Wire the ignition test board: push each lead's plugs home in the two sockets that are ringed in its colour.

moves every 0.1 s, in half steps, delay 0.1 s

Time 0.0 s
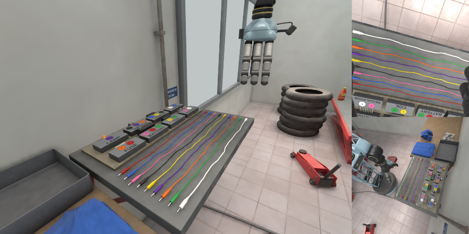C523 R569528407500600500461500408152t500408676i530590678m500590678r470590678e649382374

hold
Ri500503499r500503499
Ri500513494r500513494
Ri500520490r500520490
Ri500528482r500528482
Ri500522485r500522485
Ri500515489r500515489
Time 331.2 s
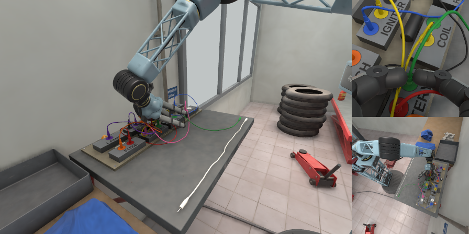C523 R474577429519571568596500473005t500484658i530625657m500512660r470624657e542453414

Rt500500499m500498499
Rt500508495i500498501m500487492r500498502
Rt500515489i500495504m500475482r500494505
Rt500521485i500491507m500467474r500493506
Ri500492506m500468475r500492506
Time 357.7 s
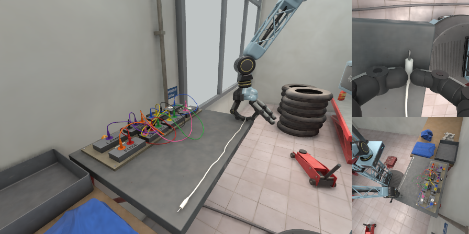C523 R586594450512599492581486444002t500484658i530621660m500510660r470621661e643431446

R497456501t500506497i500494505m500491495r500494504
R488426505499500502500i500495504m500490495r500494504e527458472
R476406510495500504500t500507496i500495504m500489494r500493504e538454466
R463394516494502506500i500493504m500488493r500494504e539458467
R449390522491504508500
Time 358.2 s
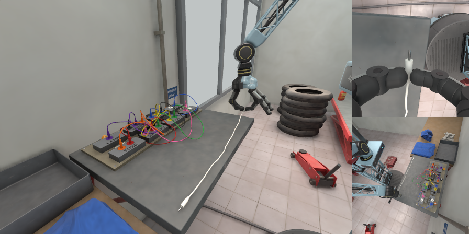C523 R583578451510599491582487444002t500484658i530612667m500509660r470610668e648423440

R430398527487504511500t500508495i500495503m500487492r500497502
R417410533482504515500t500509495i500497502m500486492r500496502
R402432539479506520500i500497502m500485491r500496502
R393452543476508526500t500510495i500496502r500496502
R388470544475510527500
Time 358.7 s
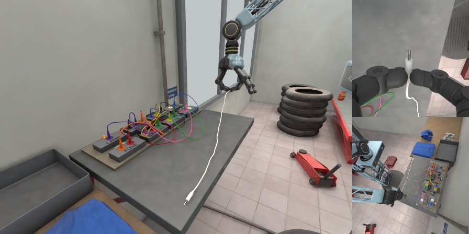C523 R562555459497597478581490442002t500484658i530605671m500509660r470604671e653421438

R387482546475510527500t500511494i500496502m500483490r500497502e498604556
R388486544475512527500t500511493i500496502m500483488r500496502e497618558
R390488544474512529500e496628555
R390488544476512530500t500512492i500496502m500481487r500496502e488630550
R389492543479512529500e480634544
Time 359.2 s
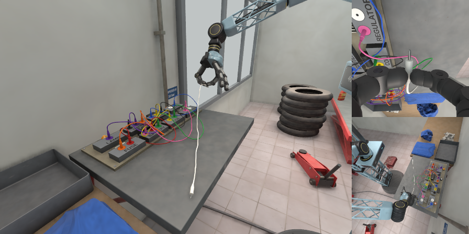C523 R534550470472587459577495436002t500485659i530600673m500509661r470600673e652446452

R399506537480512528500i500496502r500496502e475632536
R416528531482510524500e475630527
R435550525485510522500e481636521
R456570517488508516500
R474584509491506511500
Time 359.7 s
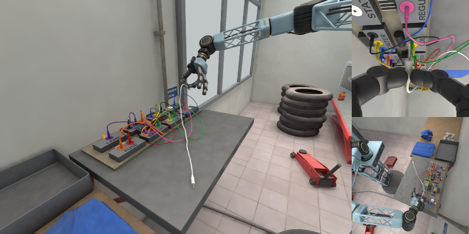C523 R512555478452572449572499431002t500485659i530596675m500509661r470596675e645479460

R490586501495504509500e508620498
R497582498497504505500e510618494
R500568500498504503500e509588492
R498548499e505560491
R500526500e503532495
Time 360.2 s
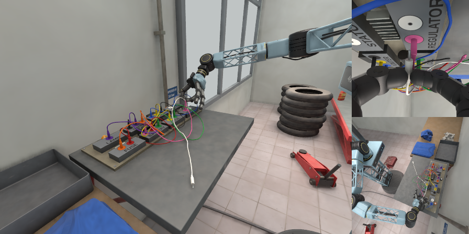C523 R509574478447567448570500429002t500485659i530596675m500509661r470596675e645506460

Re501512498
hold
R499500497
hold
hold
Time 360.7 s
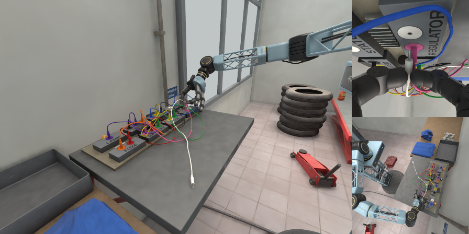C523 R509576478447567448570500429002t500485659i530596675m500509661r470596675e646510459

R502506504
R508516509e503526495
R508522509e505540491
R507520504
R502514501
